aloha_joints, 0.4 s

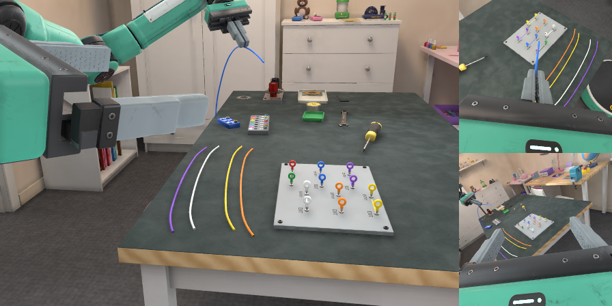R joints 34 25 -20 129 -111 60 5, 524 -39 1064, 41 90 -13, 88 -43 -21, 110. L joints -29 68 68 77 112 -102 110, 378 736 1018, 57 -54 -62, -74 -66 -11, 3. Torso joints 540. Camera 691 -323 1121, -30 89 -34, 95 31 -2
[-0.511, 1.184, 1.193, 1.350, 1.948, -1.776, 1.915, 0.03, 0.589, 0.437, -0.345, 2.256, -1.933, 1.049, 0.085, 1.00, 0.540]

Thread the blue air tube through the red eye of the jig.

[-0.507, 1.166, 0.995, 1.303, 1.921, -1.538, 1.819, 0.04, 0.585, 0.438, -0.345, 2.256, -1.932, 1.046, 0.081, 1.00, 0.541]
